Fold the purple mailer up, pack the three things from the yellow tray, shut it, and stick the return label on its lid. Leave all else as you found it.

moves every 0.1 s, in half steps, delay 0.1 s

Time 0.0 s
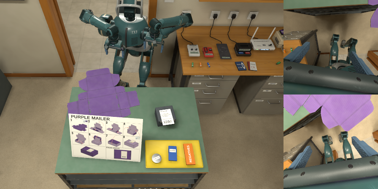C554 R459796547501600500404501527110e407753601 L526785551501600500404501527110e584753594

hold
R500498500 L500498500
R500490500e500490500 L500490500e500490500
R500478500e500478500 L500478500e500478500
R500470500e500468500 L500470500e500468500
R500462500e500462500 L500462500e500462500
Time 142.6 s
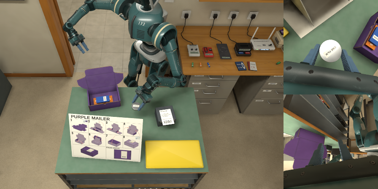C554 R401813573558566452542526587040e404771667 L496817454455584470445501583058e572813505

L408510561501520502500
L406512553500520500500
L403514548500520500500
L401514544500520500500
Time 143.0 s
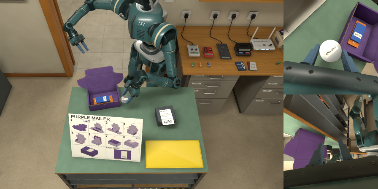C554 R401813573558566452542526587040e404771667 L477819467451584477458500591058e560815503

L399514541500520500500
L397514538501518502500
L398516535499518503500
L405514533498518501500
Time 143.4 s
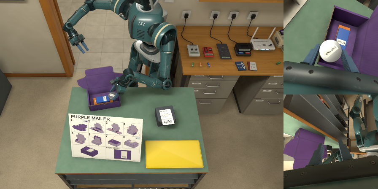C554 R401813573558566452542526587040e404771667 L454823477449584485471500596058e543815501

L442508520
L481502507501504502500
hold
hold
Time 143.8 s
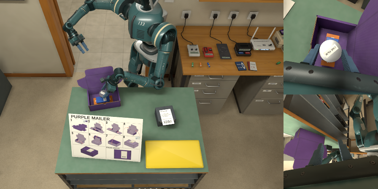C554 R401813574558566452542526587040e404771667 L441825481447584489480500598058e533815502

hold
L500500500
L495514503
L483538510
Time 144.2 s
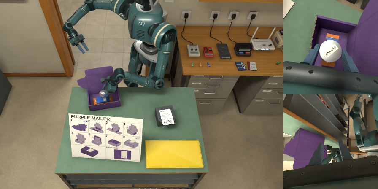C554 R401813574558566452542526587040e404771667 L441825481447584489480500598058e534815502

L480556509
L489558504
L498548501
L500532500
